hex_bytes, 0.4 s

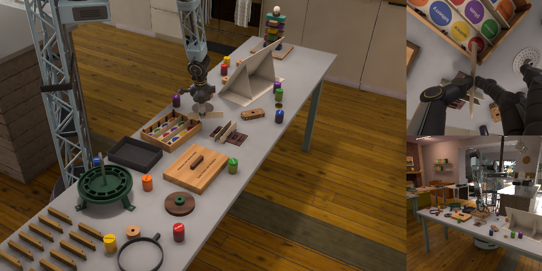R 8 1071 1651, 6 98 19, -2 -19 98, 0, tips 0 -13 175, 30 95 176, 0 7 177, -30 99 174. Base. Camera 1194, 1 59 81, 100 -1 0

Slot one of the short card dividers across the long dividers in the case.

B8F8FD8768A96CDD32FFF8008008008008008008008008008007CD815800800800
